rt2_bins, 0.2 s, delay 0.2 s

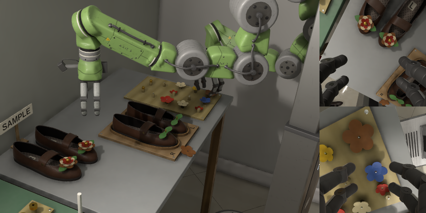R 350 -144 65, 0 2 -100, -97 22 0, 50, tips 18 -33 147, 18 33 146, -18 33 146, -18 -33 147. L 429 480 240, 0 0 -100, 67 -75 0, 77, tips 18 47 147, 18 -47 147, -18 -47 147, -18 47 147. Base. Camera -336 1298 883, 46 -73 -50, -82 -56 6

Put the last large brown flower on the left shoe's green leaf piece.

0 129 114 125 128 128 124 154 128 128 128 128 128 128 128 128 128 128 128 128 128 128 128 128 128 128 97 128 128 128 128 128 128 128 128 128 128 128 128 128 128 128
